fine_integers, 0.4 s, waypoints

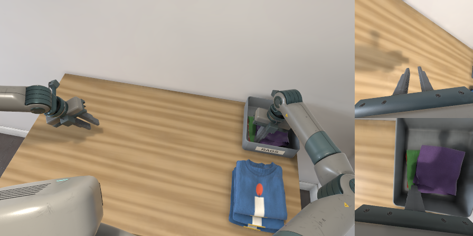R 685 -344 35, -1 12 -99, 3 -99 -12, 0. L 529 297 109, 35 -27 -90, 45 -79 42, 28. Base. Camera 55 -149 961, 57 13 -81, 26 -97 2
68524,-34397,3518,-30253,-402,140,0,52920,29652,10896,26373,7598,3824,2817,0,0,0

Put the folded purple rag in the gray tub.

68473,-34204,5318,-30740,-400,132,1200,52929,29685,10879,26318,7634,3854,2817,21,4,-6
